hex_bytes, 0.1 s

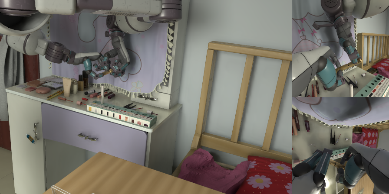R -144 357 1329, -47 66 -59, 80 59 3, 3, tips 25 40 133, 27 72 134, 9 56 78. L -168 386 1393, 67 73 -13, -61 44 -66, 3, tips 25 -41 133, 27 -73 135, 9 -56 79. Base. Camera 551, 3 33 94, 100 -8 0

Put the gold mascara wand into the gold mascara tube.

80080080080180D82AFFF8047D4815801826819800800800800800800800800800FF9800800800800800800800800800800800800
